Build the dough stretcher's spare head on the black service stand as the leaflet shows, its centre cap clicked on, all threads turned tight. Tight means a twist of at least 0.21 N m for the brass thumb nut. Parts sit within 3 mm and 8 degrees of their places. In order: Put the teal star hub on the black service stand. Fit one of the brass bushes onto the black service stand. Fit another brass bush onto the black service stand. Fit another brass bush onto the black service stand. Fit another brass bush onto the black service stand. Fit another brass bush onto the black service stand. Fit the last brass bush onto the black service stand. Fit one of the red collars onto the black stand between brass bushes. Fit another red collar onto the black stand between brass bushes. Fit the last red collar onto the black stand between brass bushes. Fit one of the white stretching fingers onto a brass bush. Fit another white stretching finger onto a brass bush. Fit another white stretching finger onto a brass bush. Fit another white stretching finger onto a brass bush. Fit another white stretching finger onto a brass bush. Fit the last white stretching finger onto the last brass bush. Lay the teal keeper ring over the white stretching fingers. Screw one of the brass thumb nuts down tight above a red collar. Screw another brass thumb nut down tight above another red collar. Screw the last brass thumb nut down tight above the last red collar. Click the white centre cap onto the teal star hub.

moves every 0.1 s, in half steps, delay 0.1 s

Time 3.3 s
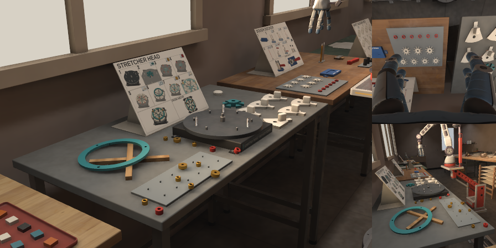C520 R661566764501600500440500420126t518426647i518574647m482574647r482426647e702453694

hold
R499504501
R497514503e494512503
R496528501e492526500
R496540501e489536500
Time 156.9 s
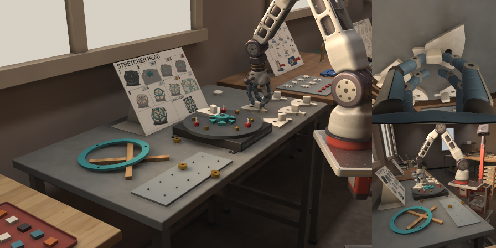C520 R581634692513598512433499574028t518478647i518522647m482507642r482492642e612500636

R500496500m500482490r500518490
R500488500m500484492r500516492
R500482500i500466484
R500476500
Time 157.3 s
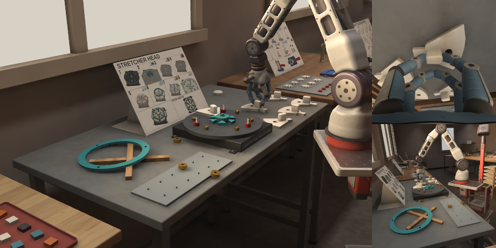C520 R581632692513598512433499574027t518479646i518522647m482505641r482495641e613499635

R500474500
R500476500
Rt500523491i500467485m500486493r500515493
R500496500
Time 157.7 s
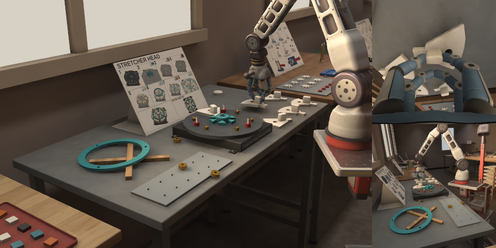C520 R581627692513598512433499574027t518479646i518522647m482505641r482495642e615497633

hold
R500498500t500522491i500469486m500486493r500513493
R499496499t500520492i500470487m500488494r500512494
R492488489500504500500i500471488r500511494
R483480474500512500500m500489494
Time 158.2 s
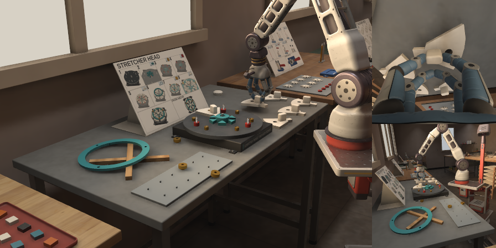C520 R581627692513598512433500575027t518479647i518522647m482506642r482495642e615497632

R469474449499526501500
R455472426499542501500t500519493m500489495r500510495
R447472412500558500500
R444474409500566500500
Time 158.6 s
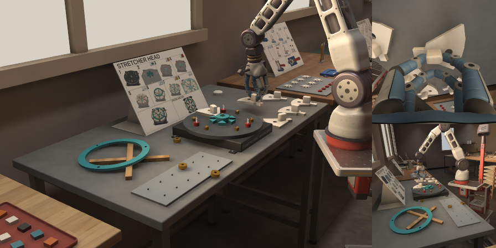C520 R573621679515598509454499589027t518479647i518522647m482506642r482495642e614494624

R447476412499568501500i500472489m500490495
R448476413499570501500
R447476415500570500500
R447476415500570500500t500518493i500473489r500509495
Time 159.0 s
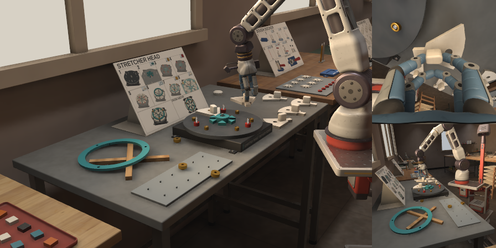C520 R562616659518598501504498600027t518479647i518522647m482506642r482495642e612493616

R450480415499566501500m500491495
R450484417499558501500m500491496r500508496
R457494430497544500500
R467506446497532500500
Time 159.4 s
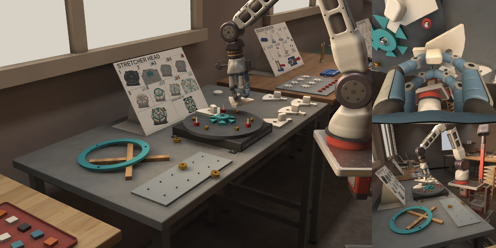C520 R553612643517598495544497590027t518479647i518522647m482506642r482494642e611493612

R482518467500520500500
R493522487500510500500
R497516497
hold
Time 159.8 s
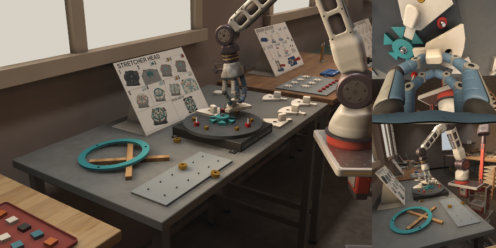C520 R548615634516598492559497581027t518479647i518522647m482506642r482494642e607494611

hold
hold
R501502501501502501500
R501506501
R501510501500502500500
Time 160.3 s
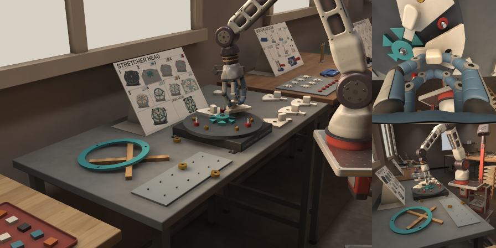C520 R548616634515599492560497580027t518479647i518522647m482506642r482494642e607494611

R500510500500502500500
R500508500
R500508500
R499510501
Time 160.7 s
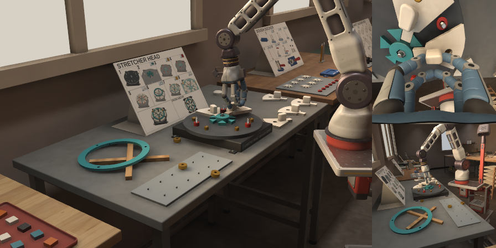C520 R548618634515598492561497580027t518479647i518522647m482506642r482494642e605495612

R499510501
R500510500
R500510500
R500508500
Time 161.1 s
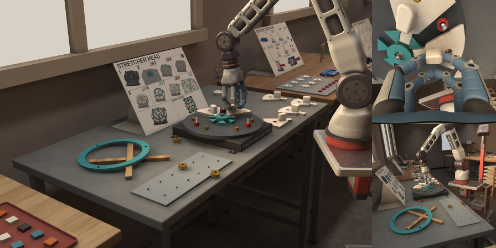C520 R548621635515599492560498580027t518479647i518522647m482506642r482494642e604495612

hold
R500500500
hold
R500500500
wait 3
Rt500511496i500483494m500494497r500505497
Rt500502500i500497500m500499500r500501500
Rt500499500i500501500m500501500r500499500
hold
Rt500500499m500501500
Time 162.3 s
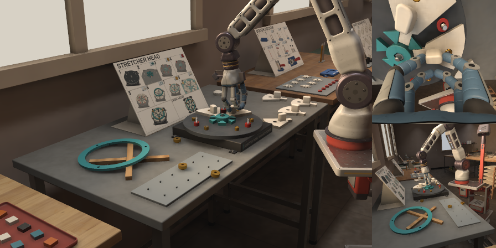C520 R548621635515599492560497580032t518477647i518524647m482508643r482493642e604495612

Rt500499500i500501500m500501500r500499500
Rt500496500i500504500m500504500r500496500
Rt500492500i500507499m500513502r500487502
Rt500495499i500505499m500516503r500484503
Rt500499500i500501500m500514503r500486503
Rt500502500i500498500
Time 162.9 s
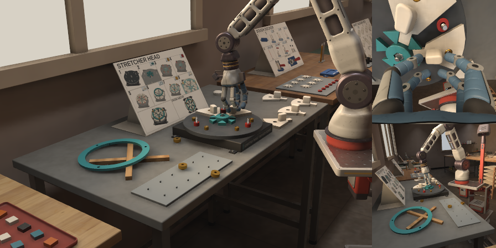C520 R548621635515599492560497580044t518471646i518530647m482521645r482480645e604495612

Rm500504501r500495501
R500494500m500502501
R504476501
R518462510500494500500m500501500
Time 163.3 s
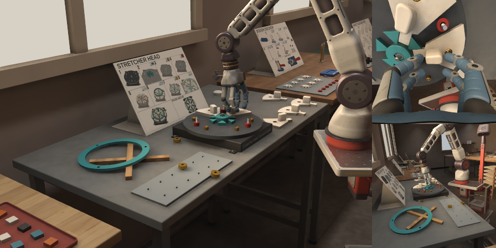C520 R548620635515599492560497580040t518472647i518528647m482526647r482473646e605495612

R548460529500482500500
R576470546500468500500t500499500i500501500m500502500r500498501
R594488559500452500500
R600502562501438499500
